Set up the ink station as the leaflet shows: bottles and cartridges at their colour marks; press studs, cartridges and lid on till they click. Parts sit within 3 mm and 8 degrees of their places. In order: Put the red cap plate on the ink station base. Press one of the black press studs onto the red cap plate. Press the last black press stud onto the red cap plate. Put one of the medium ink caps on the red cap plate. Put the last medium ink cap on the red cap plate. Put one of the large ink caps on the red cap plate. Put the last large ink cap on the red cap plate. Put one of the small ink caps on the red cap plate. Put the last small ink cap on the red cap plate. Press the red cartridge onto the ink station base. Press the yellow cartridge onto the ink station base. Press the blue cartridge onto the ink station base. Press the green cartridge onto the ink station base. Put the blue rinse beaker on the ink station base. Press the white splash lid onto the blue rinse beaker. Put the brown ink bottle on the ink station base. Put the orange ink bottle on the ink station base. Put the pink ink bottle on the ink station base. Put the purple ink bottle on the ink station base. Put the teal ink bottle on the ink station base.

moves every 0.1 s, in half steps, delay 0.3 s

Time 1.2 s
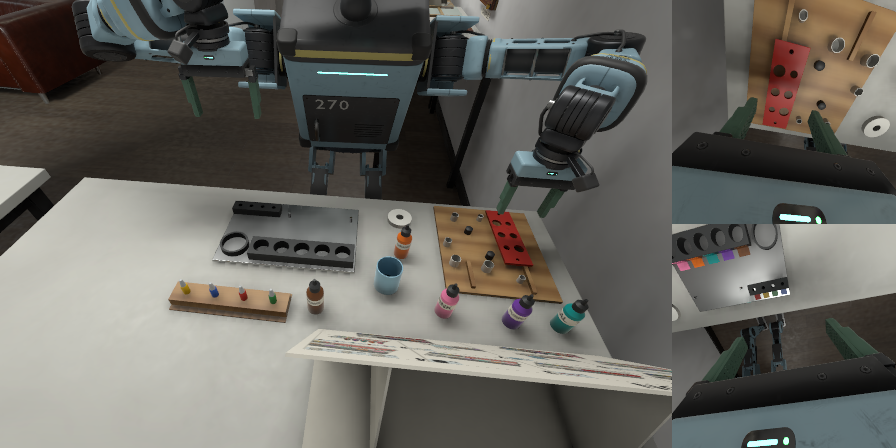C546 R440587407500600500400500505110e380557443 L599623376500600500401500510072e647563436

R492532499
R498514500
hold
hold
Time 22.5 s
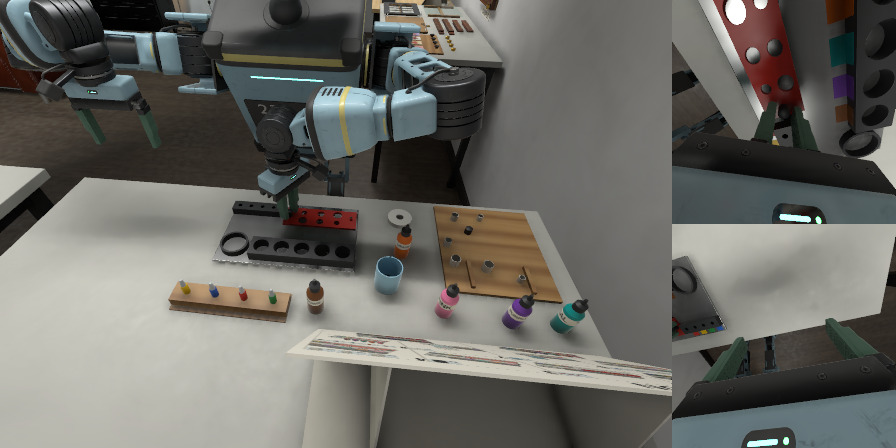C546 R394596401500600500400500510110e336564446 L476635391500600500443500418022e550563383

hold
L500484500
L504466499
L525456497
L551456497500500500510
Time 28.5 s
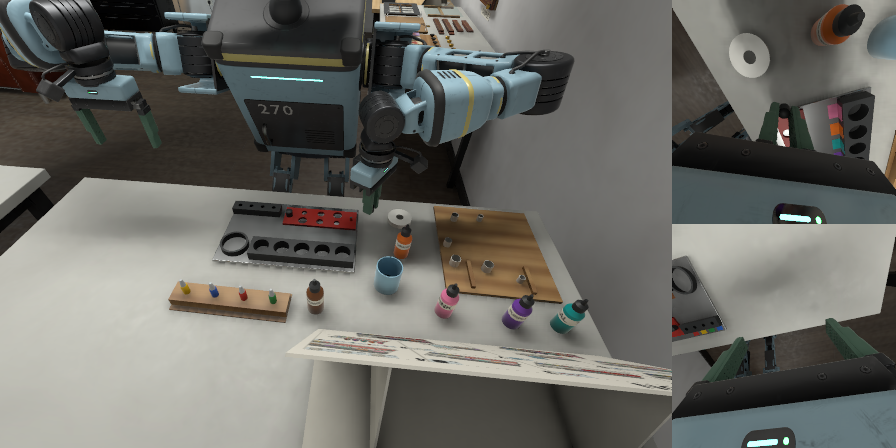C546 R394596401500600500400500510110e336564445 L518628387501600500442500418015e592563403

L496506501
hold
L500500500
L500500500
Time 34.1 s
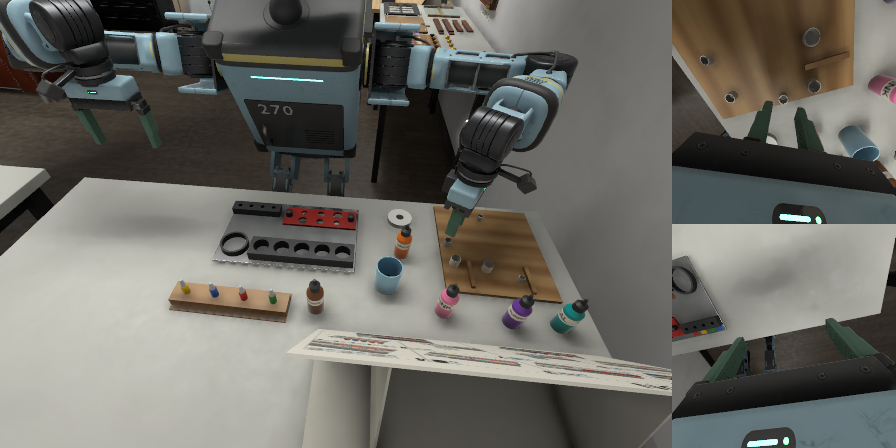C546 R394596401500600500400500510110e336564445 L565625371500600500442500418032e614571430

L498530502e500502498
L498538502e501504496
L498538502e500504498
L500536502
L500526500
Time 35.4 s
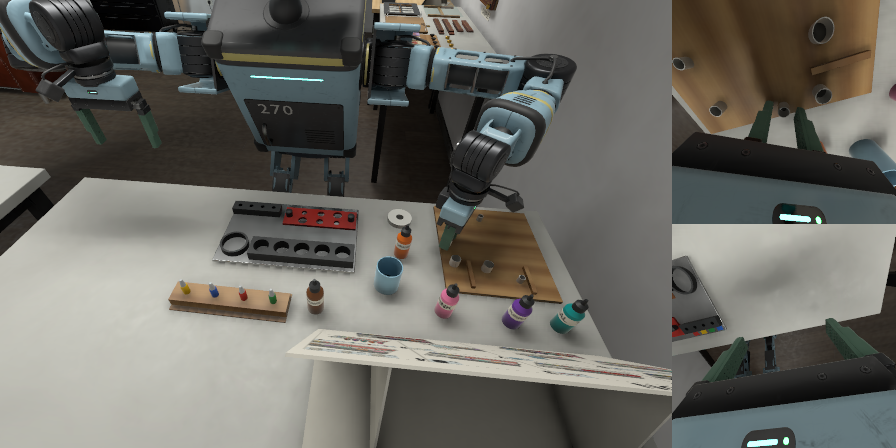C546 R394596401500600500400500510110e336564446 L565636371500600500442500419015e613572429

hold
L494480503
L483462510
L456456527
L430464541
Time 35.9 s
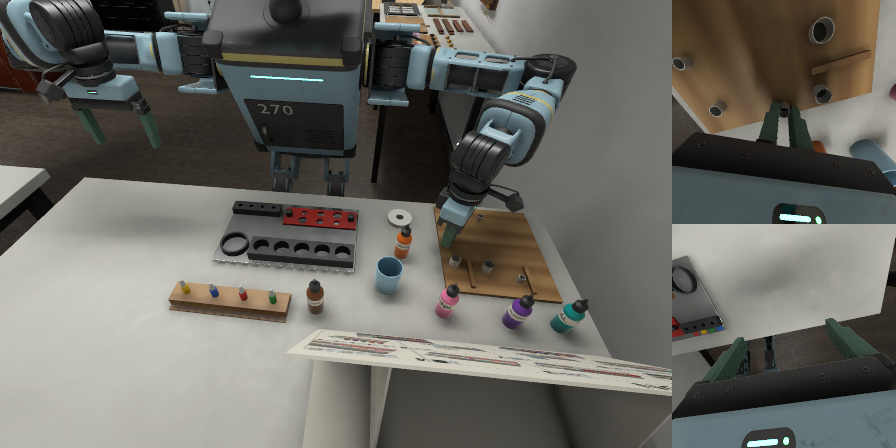C546 R394596401500600500400500510110e336564445 L564633372500600500442500419015e613572429

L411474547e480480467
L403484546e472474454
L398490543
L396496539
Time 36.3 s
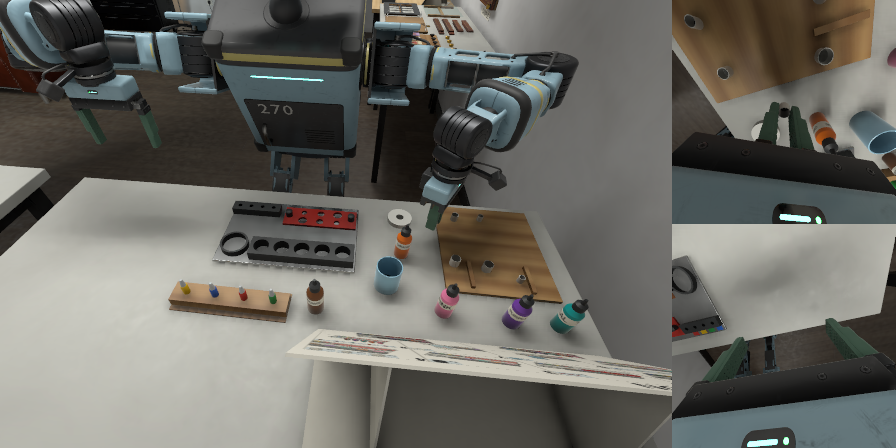C546 R394596401500600500400500510110e336564445 L551627379500600499442500419015e611569425

L395498535
L393502531e429474424
L390504526500498502500
L390506522
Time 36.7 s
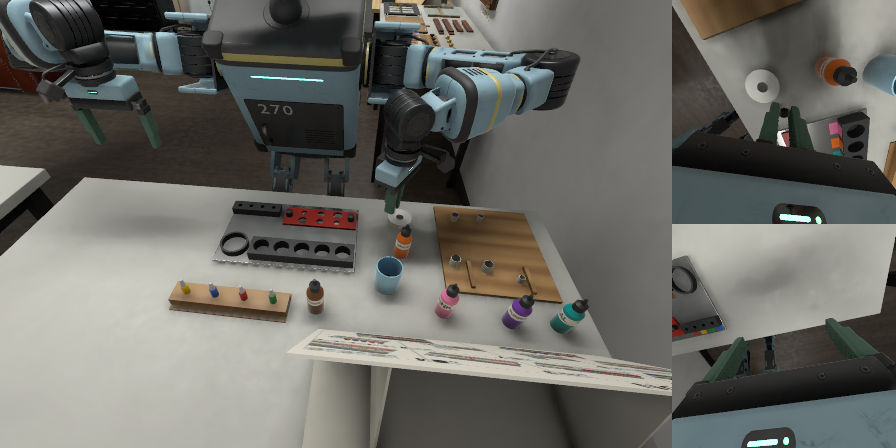C546 R394596401500600500400500510110e336564445 L529625387501600500442500419015e601564411

L393510516
L402518511e403494443
Re500496502 L425524506
L453526504
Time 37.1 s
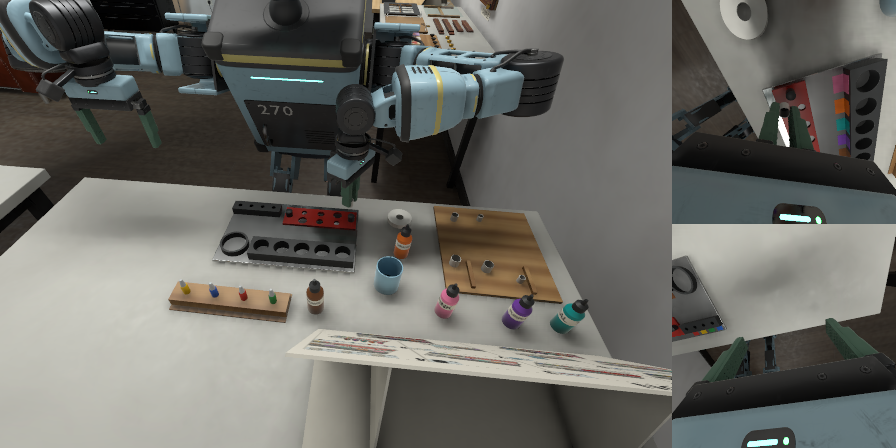C546 R394596401500600500400500510110e336564445 L506627392501600500443500418015e581561395

L480518501
hold
hold
hold
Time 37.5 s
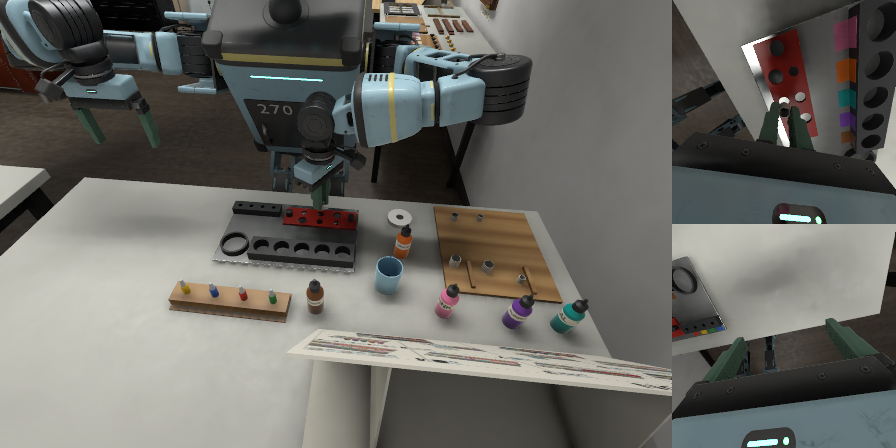C546 R394596401500600500400500510110e336564446 L494632393500600500443500418015e569561389

L500508498
L502518498
L502524498
L502520498
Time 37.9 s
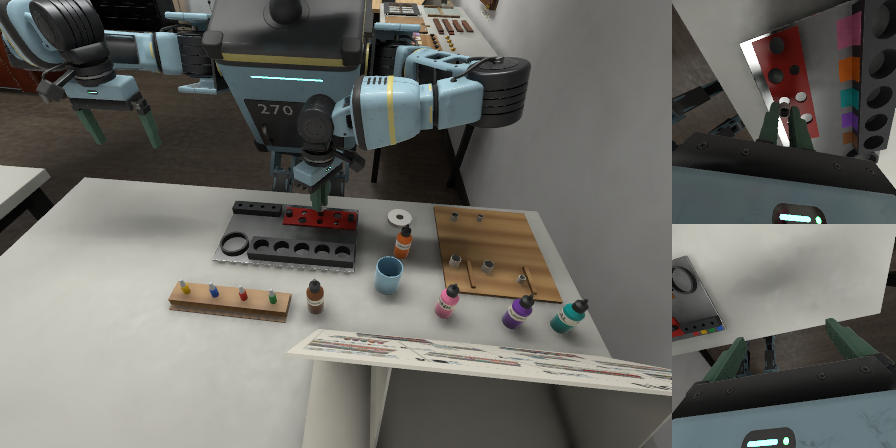C546 R394596401500600500400500510110e336564446 L494632393500600499443500418015e569561389

L500510500
hold
hold
L500502500
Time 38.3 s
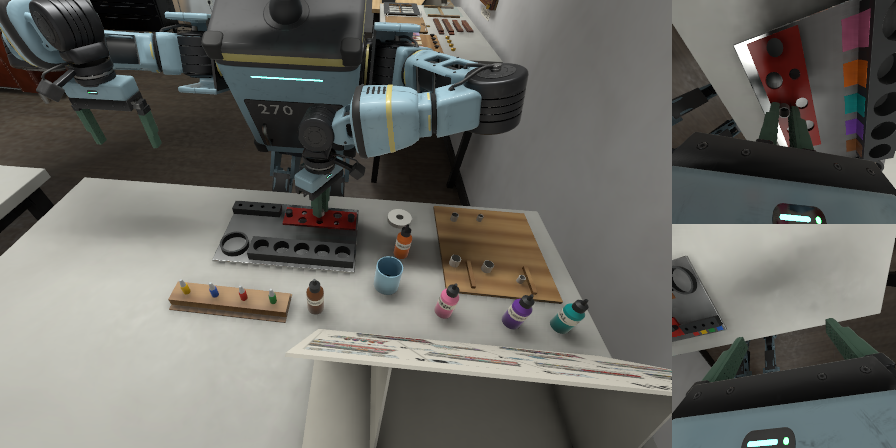C546 R394596401500600500400500510110e336564446 L495636393500600499443500418015e569564388

L500502500502500500510
L500502500502500500508
L500502500500500500500
hold
hold
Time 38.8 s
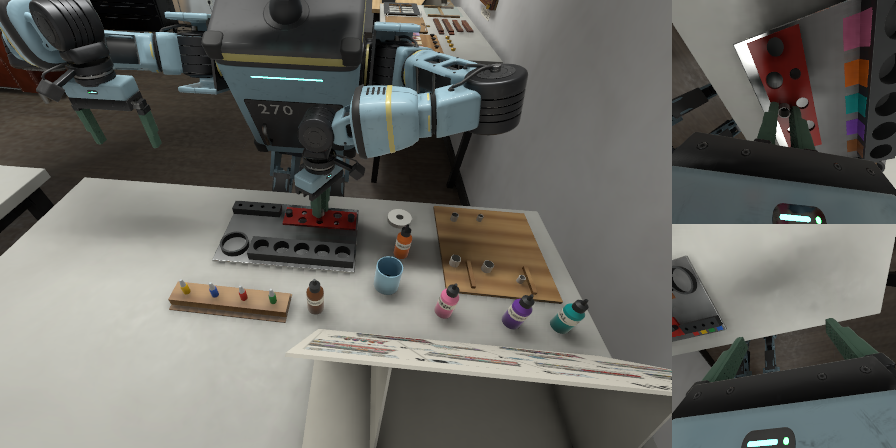C546 R394596401500600500400500510110e336564446 L495636393500600500443500418023e569564388

hold
L500486500
L504472501
L518456498500506500500
L541446497500514500509
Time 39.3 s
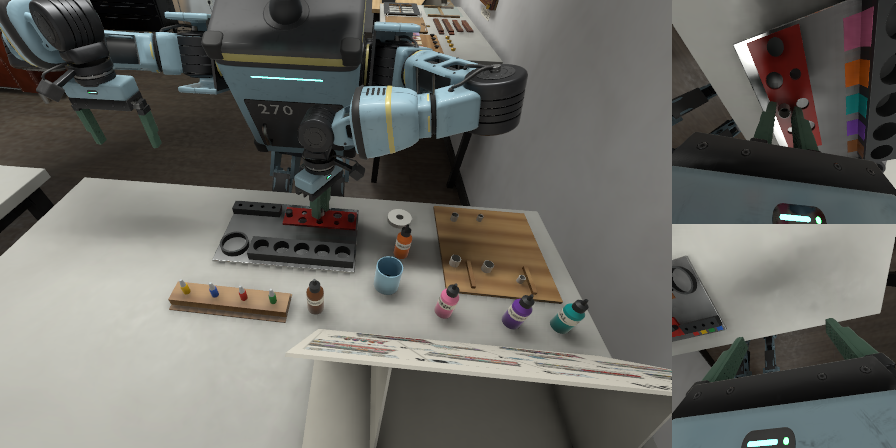C546 R394596401500600500400500510110e336564446 L495635393500600500443500418023e569563388

L571450497500522500500
L595462498500530500500
L607474498500534498500
L609482496500534498500
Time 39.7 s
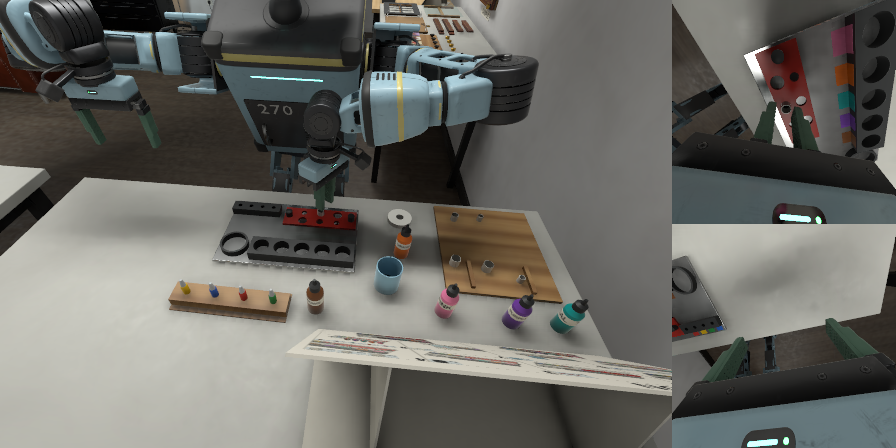C546 R394596401500600500400500510110e336564446 L501626392500600500437500422032e579559394

L611488496500534498500e593516589
L613492497500536498500e584518596
L613496499500536498500
L611500498500536498500
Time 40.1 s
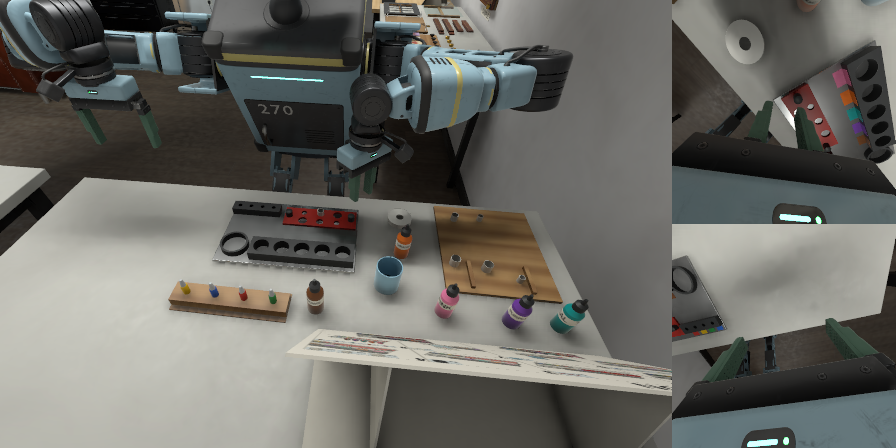C546 R394596401500600500400500510110e336564446 L526621392500600500418499443032e600562411

L611502496500536498500
L611504496500536498500
L609508496500534498500
L603514497500532498500
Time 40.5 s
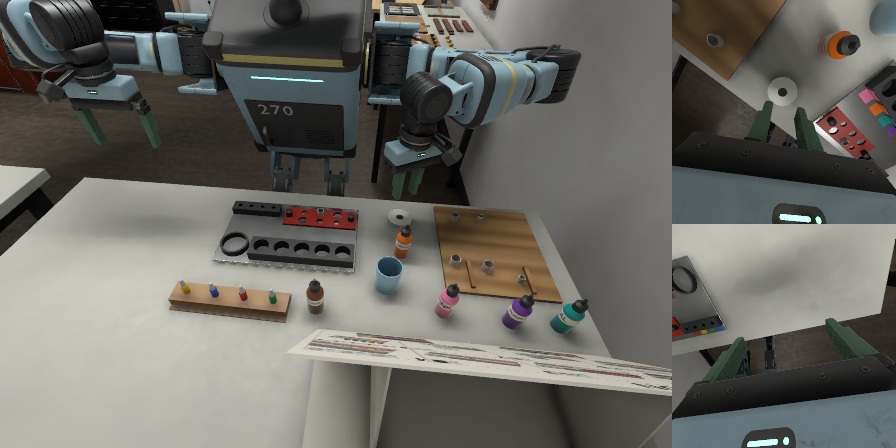C546 R394596401500600500400500510110e336564446 L550620391499600500406499467032e615570433

L579520496500524498500
L551524497500516498500
L524516499500508498500
hold
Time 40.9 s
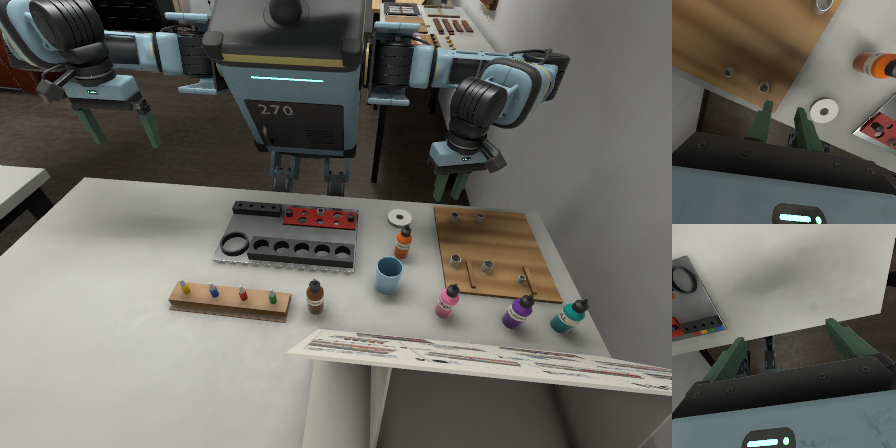C546 R394596401500600500400500510110e336564446 L569623391499600500401499487032e620576449

L500500500
hold
L500504498
L498514500
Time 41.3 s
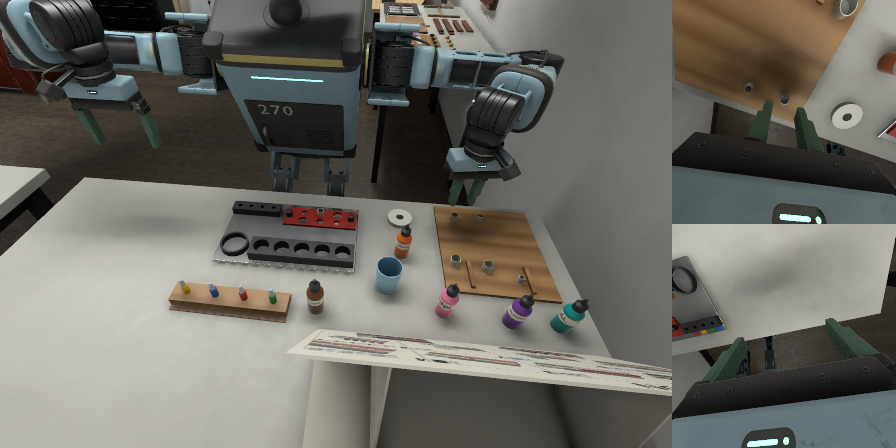C546 R394596401500600500400500510110e336564446 L574625391500600500400500492032e620576451

L498528500
L498536502
L498538500
L500534500
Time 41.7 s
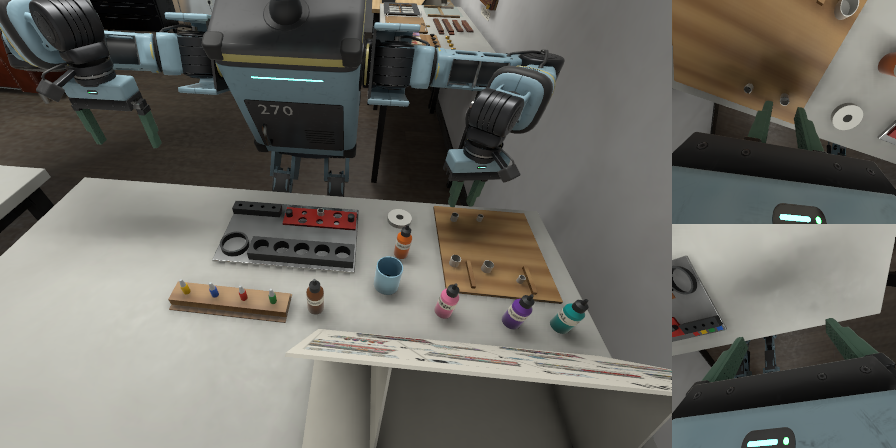C546 R394596401500600500400500510110e336564446 L574628391500600500400500492032e620577451

L500526500
L500516502
hold
L500500500
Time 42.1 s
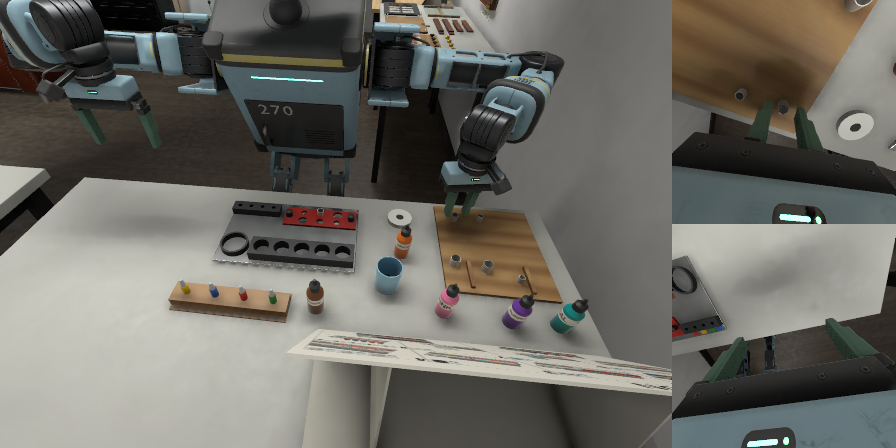C546 R394596401500600500400500510110e336564446 L574635391500600500400500492032e620577451

L500498500500500500468
hold
L500500500
hold
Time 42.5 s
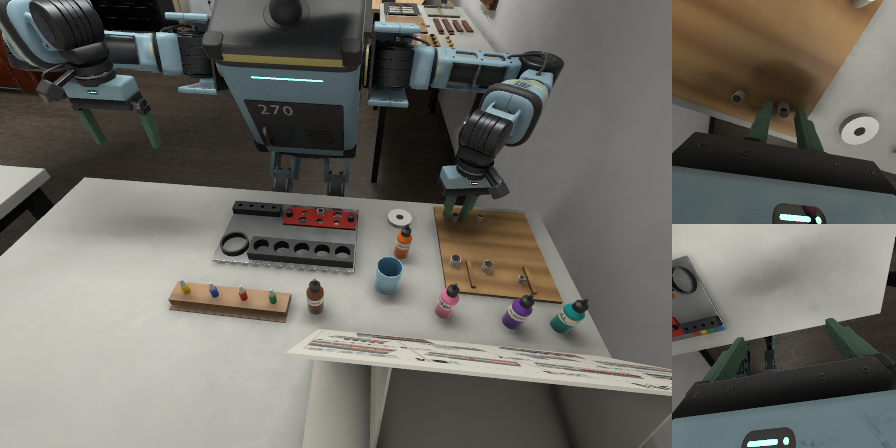C546 R394596401500600500400500510110e336564446 L574636391500600500400500492031e620577451

hold
hold
L494484499
L484466498
L456460496500502500500
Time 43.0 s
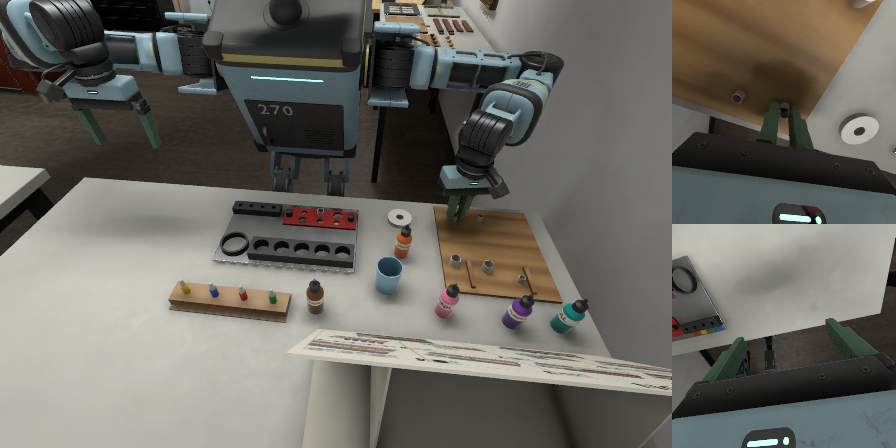C546 R394596401500600500400500510110e336564446 L574636391500600500400500492015e620577451

L426464494
Re502500500 L406472494500504500500e478470421
L400482495e469466413
L396488493500502502500e459464408
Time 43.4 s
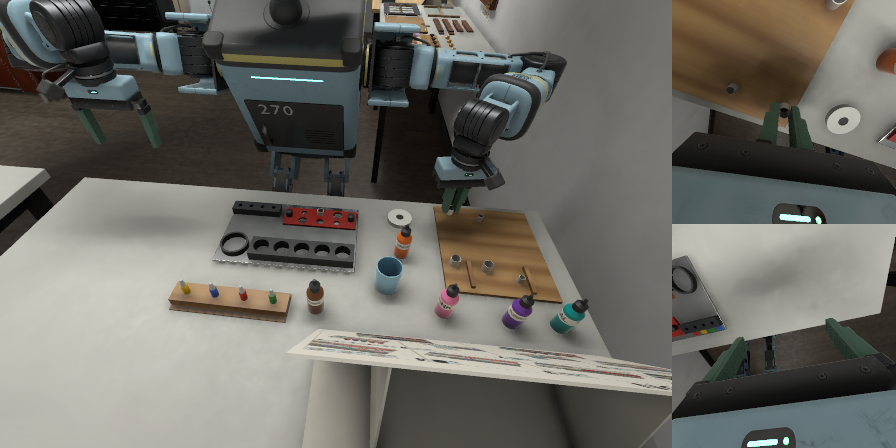C546 R394596401500600500400500510110e336564446 L565629390500600500400500493015e619575444

L396494495502504502500
L396494495
L396498495500502502500
L394500492500504502500
